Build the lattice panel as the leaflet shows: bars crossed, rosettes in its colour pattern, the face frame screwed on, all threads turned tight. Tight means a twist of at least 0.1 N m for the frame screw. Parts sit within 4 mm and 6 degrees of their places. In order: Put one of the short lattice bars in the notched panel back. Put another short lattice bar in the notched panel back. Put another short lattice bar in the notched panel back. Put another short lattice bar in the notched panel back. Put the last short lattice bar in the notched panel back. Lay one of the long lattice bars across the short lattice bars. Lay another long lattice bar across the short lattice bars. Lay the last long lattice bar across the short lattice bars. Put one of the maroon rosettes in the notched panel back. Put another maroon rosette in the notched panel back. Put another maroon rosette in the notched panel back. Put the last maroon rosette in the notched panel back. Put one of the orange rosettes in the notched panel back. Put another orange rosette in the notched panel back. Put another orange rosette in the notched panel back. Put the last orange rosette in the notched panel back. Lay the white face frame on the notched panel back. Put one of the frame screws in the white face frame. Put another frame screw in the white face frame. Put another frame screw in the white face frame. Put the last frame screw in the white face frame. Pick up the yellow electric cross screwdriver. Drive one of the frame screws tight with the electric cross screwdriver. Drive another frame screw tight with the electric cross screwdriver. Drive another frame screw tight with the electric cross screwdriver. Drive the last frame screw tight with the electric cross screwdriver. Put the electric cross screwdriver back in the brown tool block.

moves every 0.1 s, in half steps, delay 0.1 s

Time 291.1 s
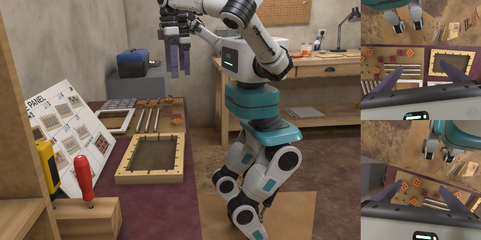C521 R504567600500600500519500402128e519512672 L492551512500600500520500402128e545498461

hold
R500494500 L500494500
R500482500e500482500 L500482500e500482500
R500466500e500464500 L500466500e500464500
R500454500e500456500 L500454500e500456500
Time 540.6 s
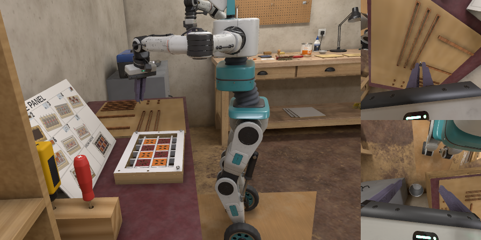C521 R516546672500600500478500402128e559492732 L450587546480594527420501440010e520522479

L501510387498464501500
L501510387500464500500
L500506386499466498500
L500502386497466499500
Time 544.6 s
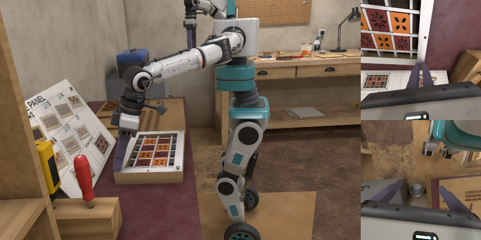C521 R516546672500600500478500402128e559492732 L452601423468595493521500402010e531527474

hold
L500502500
L500502500
hold
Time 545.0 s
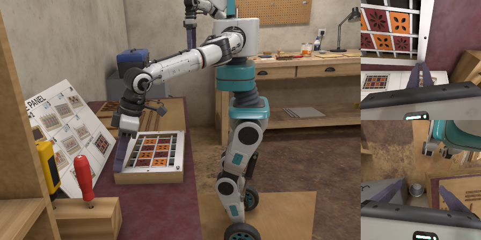C521 R516546672500600500478500402128e559492732 L452602423468595494521500402010e531527474

L500502500500500500510
L500502500500500500508
hold
hold
L500494500
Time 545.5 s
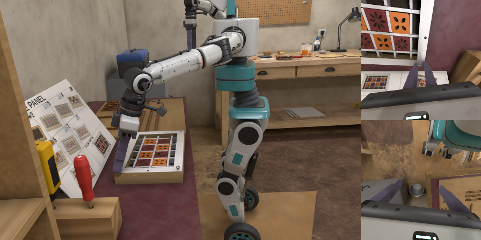C521 R516546672500600500478500402128e559492732 L452602423468595493521500402020e531527474

L500482500
L503470509
L511460526
L520450546502502499500
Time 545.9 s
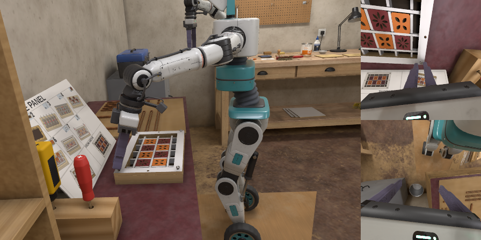C521 R516546672500600500478500402128e559492732 L452599424468595493521500402018e533527473

L526438563502506499500e560518489
L530432572502506499500e561524491
L534432577502506499500
L534434579503508501500
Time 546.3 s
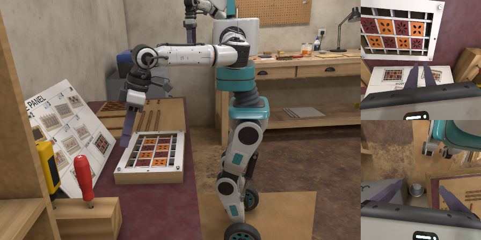C521 R516546672500600500478500402128e559492732 L457586436468595495518501402018e546530471

L532434580502508506500
L530434580501508510500
L529432581502510516500e546528505
L527432582502510518500
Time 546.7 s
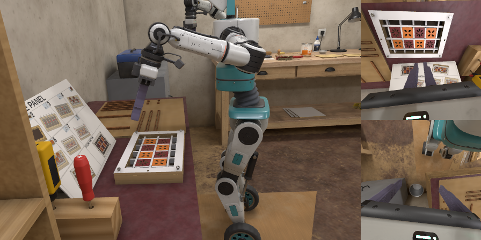C521 R516546672500600500478500402128e559492732 L465569455462592496513501401018e560536471

L527432582505510515500
L532438584506510506500
L536448589507508489500
L537468587508508474500
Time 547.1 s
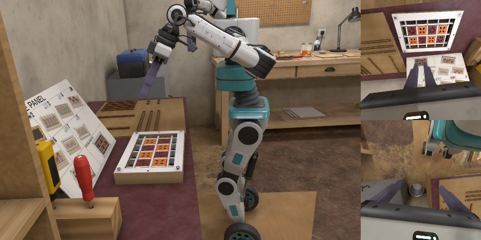C521 R516546672500600500478500402128e559492732 L470556470453588499507503400018e565538472

L536496578506508468500e466458493
L530520561505506471500e477462495
L519532536502502480500e493480498
L508530516501502491500
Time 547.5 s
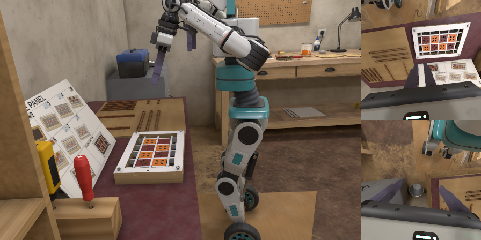C521 R516546672500600500478500402128e559492732 L477554486471596504504505400018e559531470

hold
hold
hold
hold
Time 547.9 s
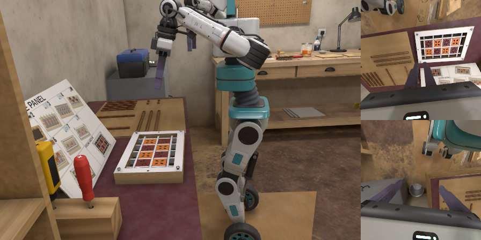C521 R516546672500600500478500402128e559492732 L479558488475597504503505400018e559530470

hold
B500500497
B500500490
B500500482
B500500474
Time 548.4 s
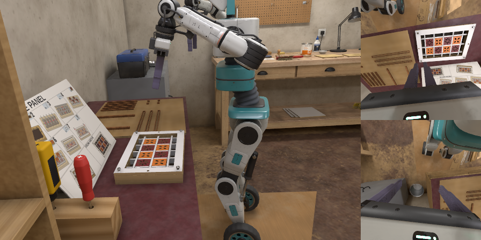C521 R517546673500600500476500403128e561492732 L476558490475597505501506400018e557530471

L499500503 B500500467
R501500502 B500500460
B500500454
B500500448
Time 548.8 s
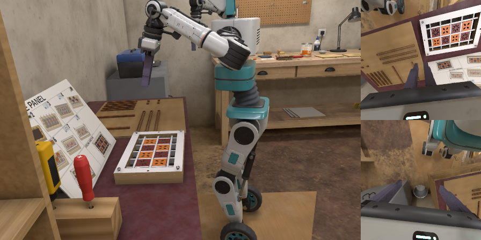C521 R525546679500600500466500406128e573492733 L464558502475597508490506401018e544530473

L498500501 B500500442
B500500436
R502500499 B500500431
B500500427
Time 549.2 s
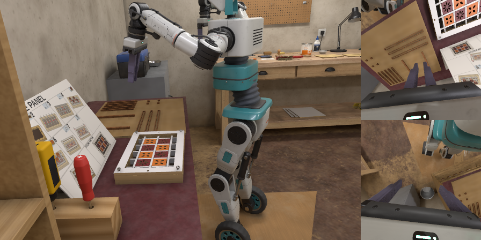C521 R540546688500600500450500414128e596492732 L448558525477597512473506404018e522530482

B500500424
B500500421
L501500502 B500500419
B500500417
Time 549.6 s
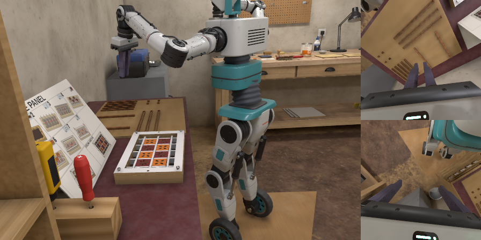C521 R561546695500600500431500428128e625492725 L433558558481597517451506413018e496530498

B500500417
L500500500500500500500 B500500417
B500500418
B500500419
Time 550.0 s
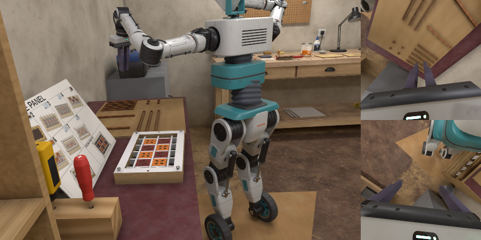C521 R584546697500600500415500447128e654492710 L426558597486597521431506428018e472530523

B500500421
B500500423
B500500427
B500500432
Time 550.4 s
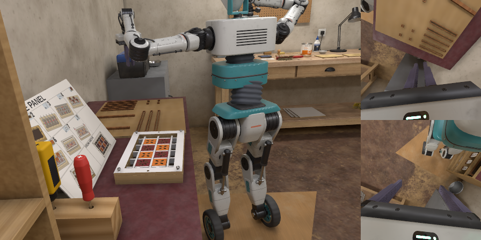C521 R606546693500600500405500469128e677492689 L429558633491597524416506447018e455530551

L499500498 B500500437
B500500442
B500500447
B500500453
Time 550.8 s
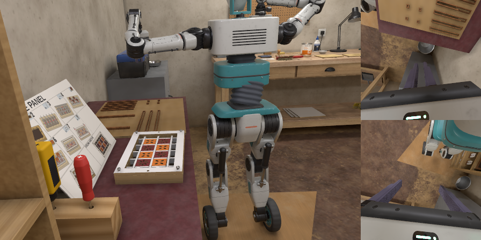C521 R622546687500600500401500487128e692492669 L437558661496597525407506463018e448530576

B500500460
L499500498 B500500468
R498500501 B500500475
B500500482
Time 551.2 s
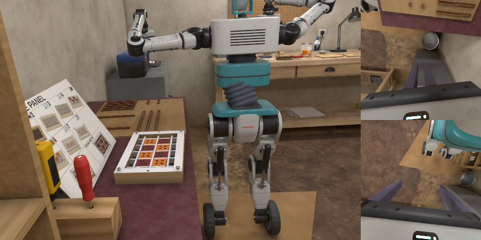C521 R631546682500600500400500499128e699492654 L445558677499597525404505474018e445530593

R499500503 L497500499 B500500490
B499500497
L499500498 B493500500
B485500500
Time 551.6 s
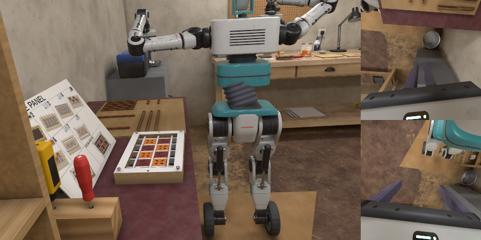C521 R633546680500600500400500501128e701492649 L446558679499597525403505477018e445530596

B475500500
B466500500
B458500499
B451500499
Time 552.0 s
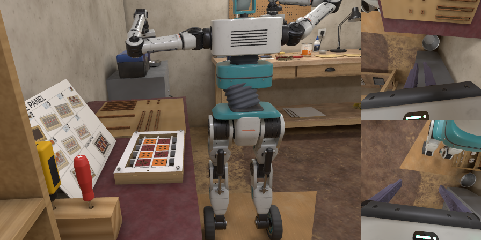C521 R633546668500600500400500501128e701492640 L446558668499597525403506477018e445530587

B445500500
B440500500
B436500499
B433500499
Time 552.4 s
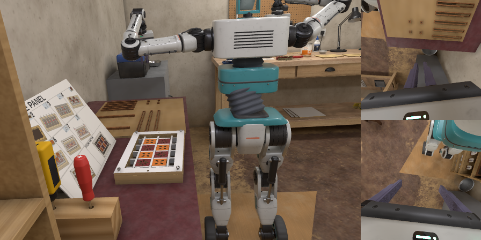C521 R633546644500600500400500502128e700492617 L446558643499597525403506477018e444530564

B432500499
B431500499
B432500500
B433500500
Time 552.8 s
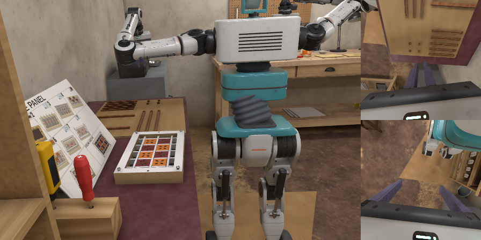C521 R632546613500600500400500502128e700492587 L446558613499597526403506477018e444530535

B436500499
B441500499
B447500500
B453500500
